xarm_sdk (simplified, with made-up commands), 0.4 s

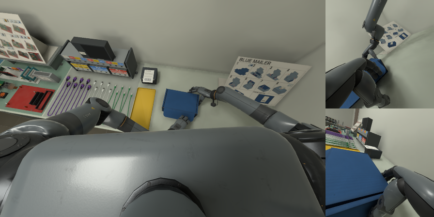R 458 -256 846, -2 36 -93, 83 53 18, 96, tips 17 -11 123, 29 105 124, 6 105 125, -18 104 121. L 254 -153 849, 21 -34 -92, -74 56 -38, 57, tips 17 -10 124, 27 -84 125, 6 -84 125, -16 -82 121. Base. Head -3 69. Camera 106 -3 1568, 36 -2 -93, -5 -100 0
right.set_servo_cartesian([458.3, -255.6, 846.3, 169.1, -17.9, 125.8])
right.set_gripper_position(850)
right.move_thumb(16.8, -10.7, 122.6)
right.move_index(29.0, 104.9, 123.8)
right.move_middle(5.6, 104.5, 124.8)
right.move_ring(-17.8, 104.4, 121.3)
left.set_servo_cartesian([254.1, -152.9, 849.0, -157.7, -8.0, -130.5])
left.set_gripper_position(507)
left.move_thumb(16.9, -9.9, 123.8)
left.move_index(26.9, -83.5, 124.8)
left.move_middle(5.6, -83.7, 124.8)
left.move_ring(-15.8, -82.5, 120.7)
base.move(0.0, 0.0, 0.0)
head.move(-2.9, 68.7)

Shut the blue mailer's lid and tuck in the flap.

right.set_servo_cartesian([457.4, -254.7, 845.9, 169.1, -17.9, 126.0])
right.move_thumb(16.9, -10.9, 122.7)
right.move_index(28.5, 103.5, 124.3)
right.move_middle(5.6, 104.7, 124.8)
right.move_ring(-17.5, 104.6, 121.3)
left.set_servo_cartesian([295.8, -161.5, 881.8, -158.3, -8.3, -130.5])
left.set_gripper_position(504)
left.move_thumb(17.0, -9.5, 123.8)
left.move_index(26.9, -83.1, 124.8)
left.move_ring(-15.8, -88.6, 121.7)
